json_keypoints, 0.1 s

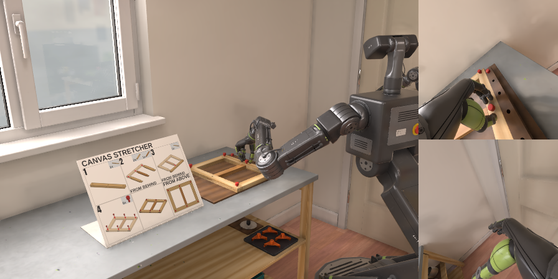R 419 -353 288, 35 71 -61, 80 -57 -21, 96, tips 15 -12 123, 21 106 124, 4 106 125, -13 107 122, -28 104 102. L 504 356 46, 0 0 -100, -95 -30 0, 28, tips 15 -25 124, 24 -68 126, 7 -68 126, -10 -40 61, -22 -40 55. Base. Camera -1043 1278 712, 86 -41 -30, -43 -90 -2
{"right": {"points": [376.9, -438.7, 361.8, 372.6, -320.4, 300.4, 465.0, -386.3, 276.5], "thumb": [14.9, -12.0, 123.1], "index": [21.1, 105.6, 124.2], "middle": [3.9, 106.3, 125.3], "ring": [-12.6, 106.7, 121.6], "little": [-28.2, 104.4, 102.2]}, "left": {"points": [504.8, 356.2, 165.6, 481.5, 349.0, 45.7, 527.1, 363.3, 45.5], "thumb": [15.0, -25.4, 124.4], "index": [24.2, -68.4, 125.5], "middle": [6.6, -68.1, 125.6], "ring": [-10.0, -40.2, 61.4], "little": [-22.1, -39.7, 55.0]}, "base": [0.0, 0.0, 0.000]}

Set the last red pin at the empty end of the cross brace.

{"right": {"points": [376.8, -438.7, 361.8, 372.5, -320.5, 300.4, 464.9, -386.4, 276.5]}, "left": {"points": [514.4, 357.0, 179.8, 491.9, 350.3, 59.8, 536.0, 363.7, 59.7], "thumb": [15.3, -25.7, 124.4], "index": [24.0, -68.0, 125.6], "middle": [6.6, -68.0, 125.7], "ring": [-10.0, -40.1, 63.4], "little": [-21.1, -38.8, 58.6]}, "base": [-0.1, -0.1, 0.000]}
